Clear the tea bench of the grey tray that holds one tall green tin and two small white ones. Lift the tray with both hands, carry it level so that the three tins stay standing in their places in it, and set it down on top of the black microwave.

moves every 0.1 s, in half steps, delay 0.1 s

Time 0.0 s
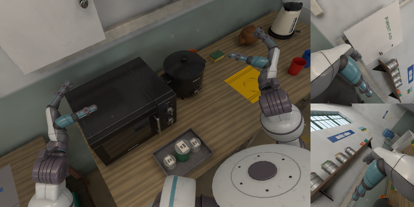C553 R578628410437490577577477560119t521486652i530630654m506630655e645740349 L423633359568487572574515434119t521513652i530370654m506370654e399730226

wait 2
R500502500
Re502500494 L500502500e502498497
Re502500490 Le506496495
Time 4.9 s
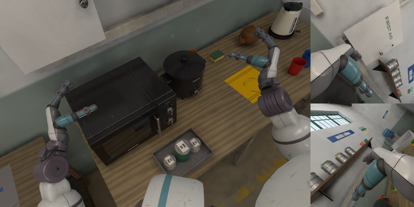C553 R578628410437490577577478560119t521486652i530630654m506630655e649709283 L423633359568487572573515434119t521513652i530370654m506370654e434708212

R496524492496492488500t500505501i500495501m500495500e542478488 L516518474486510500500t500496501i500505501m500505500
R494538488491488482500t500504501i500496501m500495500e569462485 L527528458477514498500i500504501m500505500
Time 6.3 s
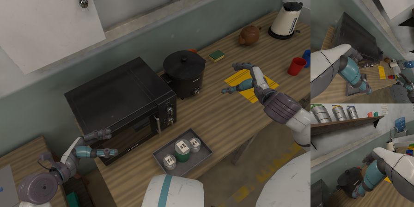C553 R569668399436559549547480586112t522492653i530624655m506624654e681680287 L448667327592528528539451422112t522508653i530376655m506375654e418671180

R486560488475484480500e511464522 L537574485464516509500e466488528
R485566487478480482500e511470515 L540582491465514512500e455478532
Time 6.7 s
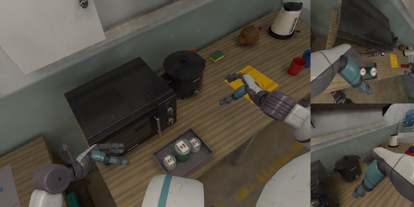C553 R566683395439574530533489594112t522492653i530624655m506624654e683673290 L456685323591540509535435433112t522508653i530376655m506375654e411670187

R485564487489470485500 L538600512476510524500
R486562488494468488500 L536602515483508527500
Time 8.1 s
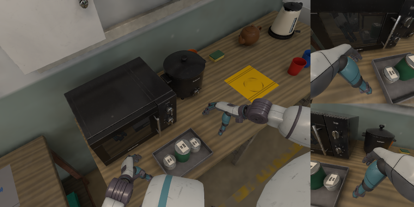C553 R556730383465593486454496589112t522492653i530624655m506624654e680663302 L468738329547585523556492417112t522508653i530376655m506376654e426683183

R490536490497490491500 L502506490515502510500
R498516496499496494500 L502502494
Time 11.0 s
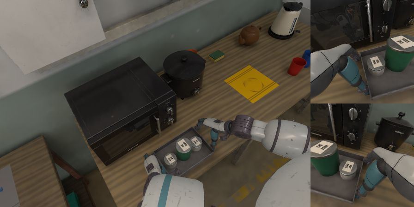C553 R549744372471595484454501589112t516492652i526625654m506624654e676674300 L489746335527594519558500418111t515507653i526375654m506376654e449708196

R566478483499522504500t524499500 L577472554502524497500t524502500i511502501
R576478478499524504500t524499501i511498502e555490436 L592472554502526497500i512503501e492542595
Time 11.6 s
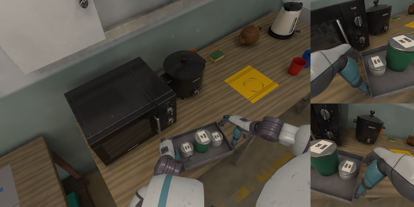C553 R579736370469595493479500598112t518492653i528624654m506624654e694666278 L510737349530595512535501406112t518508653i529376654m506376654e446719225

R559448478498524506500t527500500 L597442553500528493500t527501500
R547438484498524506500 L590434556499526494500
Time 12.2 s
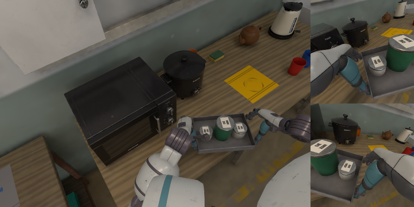C553 R601716368467595501505500600113t519491653i530624655m506624654e705654265 L530717367532595503509500400112t519509653i530376655m506376654e451724265

R478410514499514504500t528501499e496484534 L536410557499518494500
R465408522500512503500t529501499e488492548 L523408555499516494500t530500499
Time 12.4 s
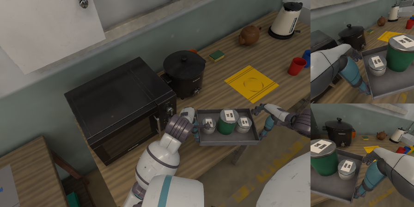C553 R603707370468595504512500599113t519491653i530624654m506624654e705651267 L532708373532595501502500400112t519509653i530376655m506376654e452722279

R452412527500510503500t529501499e478496563 L509412553499512494500t530500499
R438410537502506504500e470498579 L495412553502508494500t531500499
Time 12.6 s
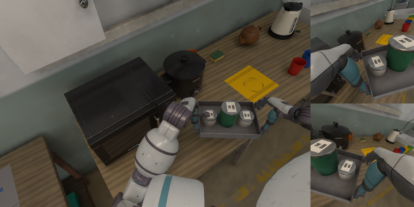C553 R603698373468595505517500599113t520491653i530624654m506624654e704649272 L531699379532595499497500400113t519509653i530376655m506376654e452719290

R425416541501504506500t529502499e462500590 L483418549499506494500
R413428544t530502499i510497501 L471428545t531499499
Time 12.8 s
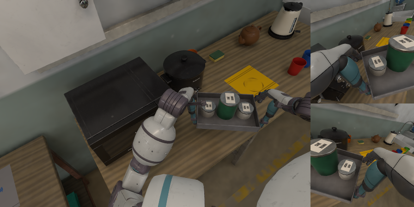C553 R599689377468595506519500598113t520491653i530624654m506624654e702648280 L528690385532595499494500400113t519509653i530376655m506376654e451715299

R402430549502498504500 L460432543499500494500
R392444549500494503500 L449448535501496496500
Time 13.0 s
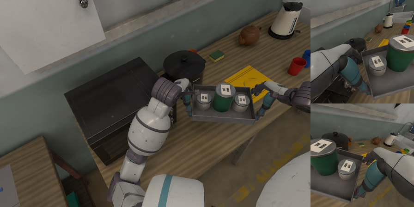C553 R593682382468595506519501598113t520491653i530624654m506624654e697648289 L522682391533595498494500400112t519509653i530376655m506376654e449711306

R385454549500492503500t530503499 L442460528501492496500i511503501
R381464549502490504500e421502603 L436468521501490496500
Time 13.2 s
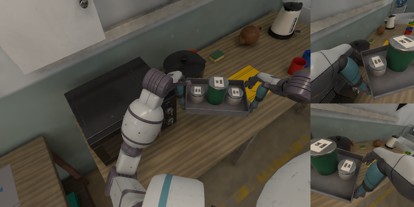C553 R587678387468595505518501598113t520491653i530625654m506624654e694648294 L515678394532595498495500400112t519509653i530376655m506376654e447709307

R376472548501488506500t531502499e420500598 L433476516501488496500t532499499
R373478546501486506500e414502591 L430484510501486496500
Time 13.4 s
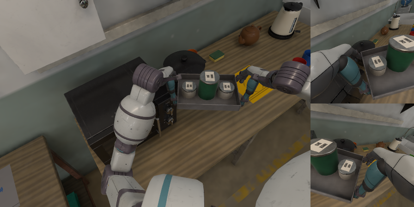C553 R576673394468595504514501599113t520491653i530625654m506624654e683647309 L504673398533595500500500400112t519509653i530376655m506376654e441705308

R371486542501484506500t531503500e411506586 L431490505501486496500
R370486539502484504500i510496502e410504581 L430492502501484496500t532498499
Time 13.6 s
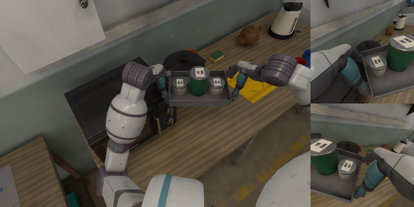C553 R566672399468595502508501600113t520491653i530625654m506624654e676647317 L493672400533594501505500400112t520509653i530376655m506376654e437704305

R368490535501482506500e409502575 L431496498501482496500
R368492532501480506500 L429498494502482497500t531498499
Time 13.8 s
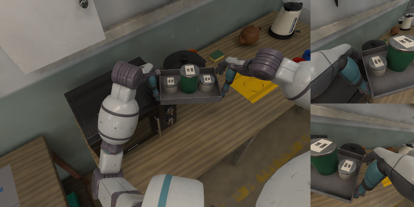C553 R555671404468595500502501600112t520492653i530625655m506624654e668647324 L483671400533594503511500401112t520508653i530376655m506376654e433704302

R367494529502480504500i510496501 L430498492502482497500
R365496525502480504500t532501499 L432500489501480496500
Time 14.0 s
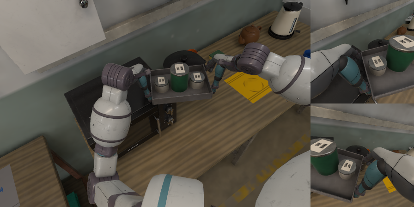C553 R545670409468595497495501600111t520493654i530625655m506624654e659646330 L473670400533594506518500402112t520509653i530376655m506376654e429703299

R364494524501480506500t531501499e400496557 L433502488501480496500
R363496522501478506500t530501499e399492551 L433502488502480497500
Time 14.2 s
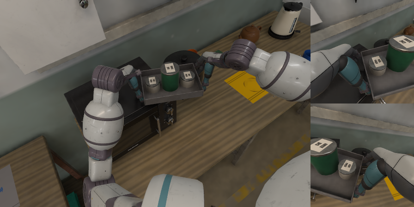C553 R534670413468595495488501599112t520492653i530625655m506624654e650645335 L463670399533594508525500403112t520508653i530376655m506376654e427703295

R363498519501478506500t529501499i509495501e396494547 L434504486501478498500t530498499
R362502513499478504500t528501499e393498542 L437506483501478498500
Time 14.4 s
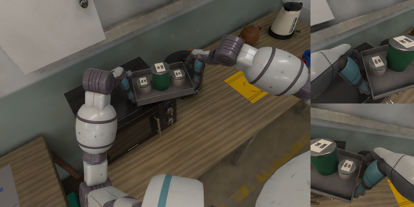C553 R524670417469595493480501598112t520493653i530625655m506624654e641644340 L454670397532594511532500405112t520508653i530376655m506376654e425703291

R361504510499478504500t527501499e390498538 L438508484502478497500
R361504510501478506500e389496533 L438510484502478497500i511502500
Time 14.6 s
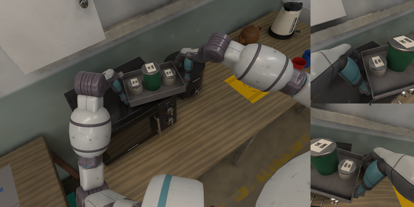C553 R513670420469595490473502596112t520492653i530625655m506624654e631643344 L445671395531594513539500408113t520509653i530376655m506376654e423704287

R362506506501476506500i509495501 L441512483501478498500
R367512502499476504500 L448518483501478498500
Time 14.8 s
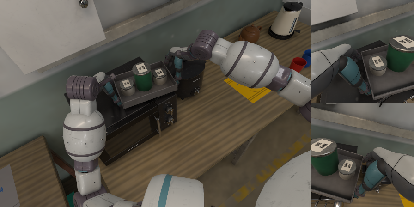C553 R504671422470595488467501595112t520492653i530625655m506624654e626643345 L438671393530594515545500411113t520509653i530376655m506376654e423704285

R376518499499478504500e400486518 L456524486504478498500t529497500
R397526494499484504500e424474515 L471530492504484498500
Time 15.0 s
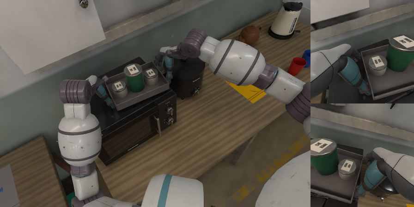C553 R491673426471595485458502591112t520492653i530625654m506624654e611641349 L428673390528594517553499415113t520509653i530376654m506376654e422705279

R418526489499488504500i510494501e446474511 L488532499504488498500t529496500i510502501
R441526483499492504500e467484506 L505530503
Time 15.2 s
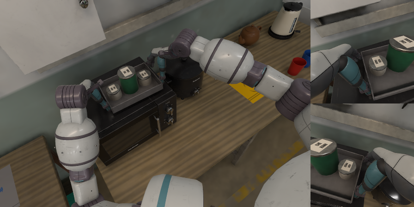C553 R485676428472595484454501589112t520492653i530625654m506624654e606637350 L423676389528594519557499418112t520509653i530376654m506376654e423707276

R456522479t528501500e479492502 L514524508503496500500t528497499
R463514476i509493502e487492501 L518516510
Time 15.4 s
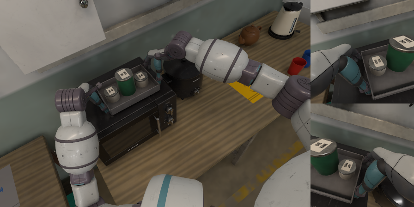C553 R482679428473595484452501588112t520492653i530625654m506624654e605636350 L421680388527594519559499419112t520508653i530375654m506376654e424708274

R466510476e489492502 L520514509t528497500
Rt528502499e489496502
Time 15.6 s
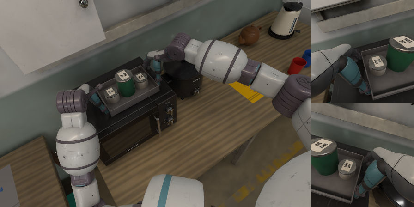C553 R482681428472595484452501588112t520492653i530625654m506624654e605635350 L421681388527594519559500420112t519508653i530375654m506376654e424709273

L522504510
Rt527502499
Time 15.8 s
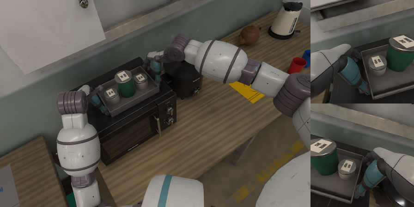C553 R482681428472595484452500588112t520492653i530624654m506624654e605634350 L421682388526594520560500420112t519508653i530375654m506376654e425709273

Li510504501
hold
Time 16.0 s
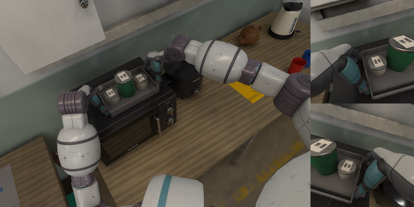C553 R482681428472595485452500588113t520491653i530624654m506624654e606635350 L421682388527594520560500420112t519507653i530375654m506376654e425709273

R472502478 L519500508
R477504481t527503500i509494502e492490501 L515502506i509504501
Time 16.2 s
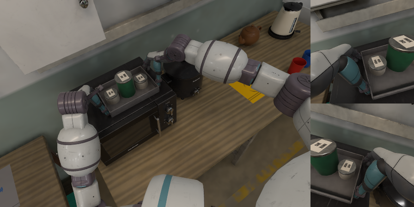C553 R482681428472595485452500588113t521491653i530624654m506624654e606635350 L421682388527594520560500420112t519507653i531375654m506376654e425709273

R491504491i509494502e500478503 L507504500
R508502503i508493502e508480503 L495502494t527499499i508504502
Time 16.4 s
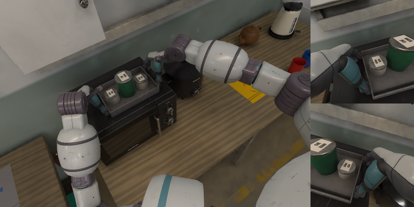C553 R483681429472595484451500587112t524491653i533624655m506624654e607632351 L421682388527594520559500420112t523508654i533375654m506376654e425709272

R519498511t523500498i506497501m500503500e512490501 L482498487t524502498i506503502m500496500
R524490514t517497497i502501500m500506500e514494500 L472492481t518504497i505498500m499493500
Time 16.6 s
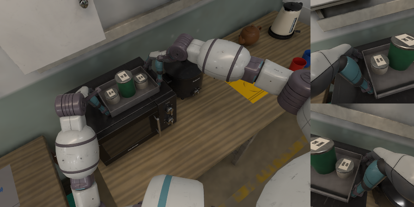C553 R485682430471594483450500587110t535492653i538619656m506624655e608631351 L419682386527594520558501419112t534508653i539377656m506375654e425709270

R531472512499502502500t512497497i496509498e523486499 L471476472t513506497i496494498
R541454504i493508498e537476499 L477456462t506506497i493493498m500497500
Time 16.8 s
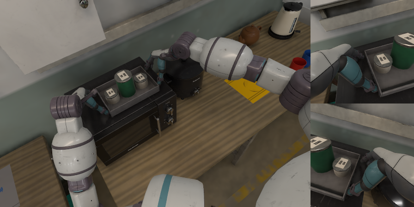C553 R488680431471594483451500587116t545490651i538623655m506629655e610630351 L416680384528594520559500419119t545511651i539375655m505370655e424709269

R550436488t484497501i492506498e553468498 L494436449t486503500i492495498e473480496
R554430467t478497502e568466494 L512428438t481501501i494496498m500501500e443460470
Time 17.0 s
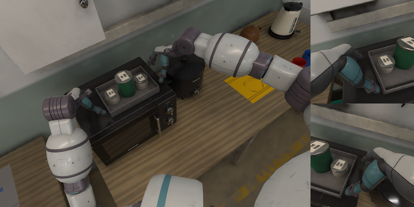C553 R493673431470594483451500587119t543488651i532628654m506630654e616627350 L414674379528594521560501420119t544514650i533373655m506369654e421707269

R554426450t479498501e576464489 L525428429t480500502e417438440
R553432437t489500500e579466484 L534434424e412424424
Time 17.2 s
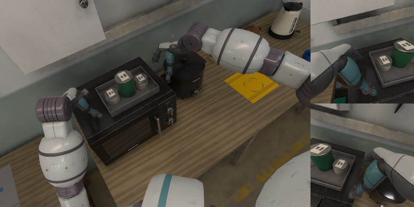C553 R499665426470594484451500587119t526486652i530629653m506630654e624623349 L417666372527594521560501420119t528515652i530375655m506370654e413701263

R545450439 L535450432t493499500e428432428
R536468452 L533466450e450448446
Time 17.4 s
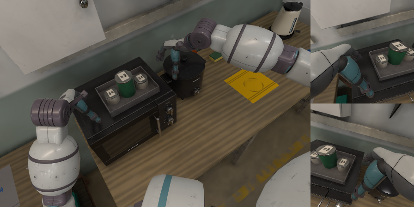C553 R504659419470594484452499587119t522486652i530629653m506630654e632620347 L420660364527594522560501420119t523515652i529375655m505370654e405694255

R522484472 L522482472e471468468
R507494490 Le488486486
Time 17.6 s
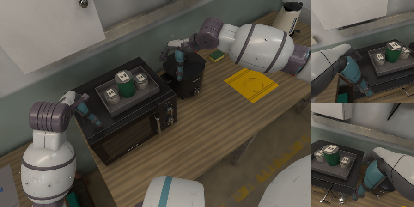C553 R507657415470594484452499587119t522486652i530629653m506630654e634620347 L423658360527594521560501420119t522514652i529375655m505370654e403691252

L500500500
hold
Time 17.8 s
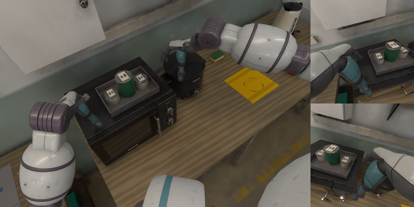C553 R507657415470594483451500587119t522486652i530629653m506630654e636619346 L423658360527594521560500420119t521514652i529375655m505370654e402690251

hold
hold
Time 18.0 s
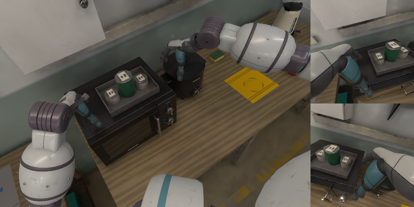C553 R507657415470594483451500587119t522486652i530629653m506630654e636619346 L423658360528594521560500420119t521514652i529375655m505370654e402690251

R503498500
L502498501
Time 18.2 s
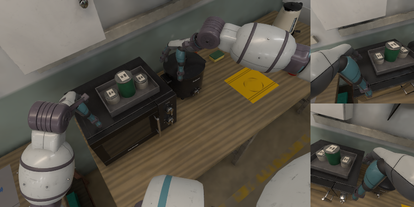C553 R507657415470594483451500587119t522486652i530629653m506630654e636619346 L423658360528594521560500420119t521514652i529375655m505370654e402690251

R502500501
hold
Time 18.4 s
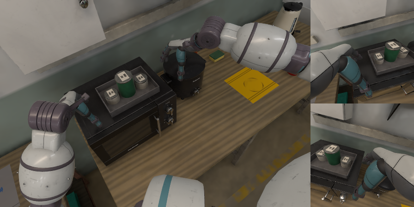C553 R507657415470594483451500587119t522486652i530629653m506630654e636619346 L423658360528594521560500420119t521514652i529375655m505370654e402690251

hold
L501500498
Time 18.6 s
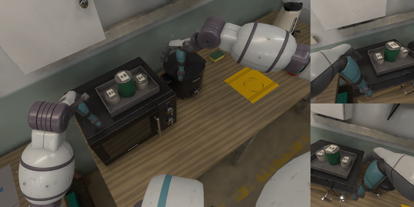C553 R507657415470594483451500587119t522486652i530629653m506630654e636619346 L423658360528594521560500420119t521514652i529375655m505370654e401689251

hold
hold
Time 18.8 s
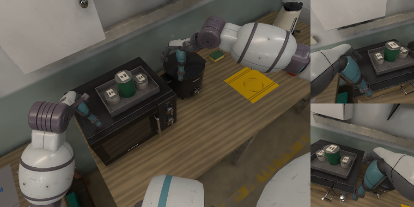C553 R507657415470594483451500587119t522486652i530629653m506630654e636619346 L424658360528594521560500420119t521514652i529375655m505370654e402690251

hold
hold
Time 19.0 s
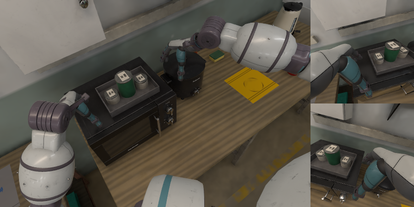C553 R507657415470594483451500587119t522486652i530629653m506630654e636619346 L423658360528594521560500420119t521514652i529375655m505370654e402690251

hold
hold
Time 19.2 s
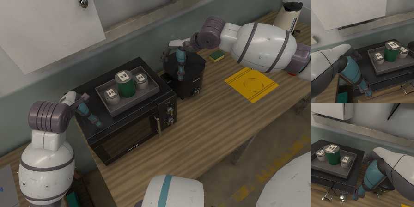C553 R507657415470594483451500587119t522486652i530629653m506630654e636619346 L423658360528594521560500420119t521514652i529375655m505370654e402690251

hold
hold
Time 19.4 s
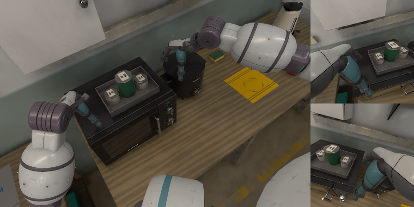C553 R507657415470594483451500587119t522486652i530629653m506630654e636619346 L423658360528594521560500420119t521514652i529375655m505370654e402690251

done
